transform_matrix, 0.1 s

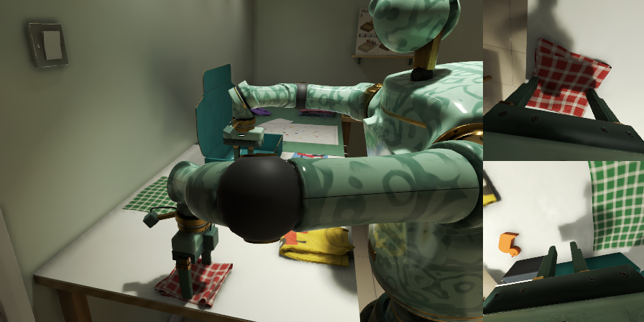R 486 -247 890, 0 -1 -100, 99 -13 0, 26. L 542 125 795, -1 1 -100, -15 -99 -1, 94. Base. Camera 384 658 1266, 11 -92 -37, -99 -12 0
right matrix: 0.135 0.991 -0.001 0.486 0.991 -0.135 -0.008 -0.247 -0.008 0.000 -1.000 0.890; gripper: 0.026
left matrix: 0.989 -0.147 -0.005 0.542 -0.147 -0.989 0.012 0.125 -0.007 -0.011 -1.000 0.795; gripper: 0.094
base: 0.000 0.000 0.000

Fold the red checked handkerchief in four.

right matrix: 0.135 0.991 -0.001 0.487 0.991 -0.135 -0.008 -0.246 -0.008 0.000 -1.000 0.890
left matrix: 0.989 -0.148 -0.008 0.541 -0.148 -0.989 0.023 0.125 -0.011 -0.022 -1.000 0.800; gripper: 0.091
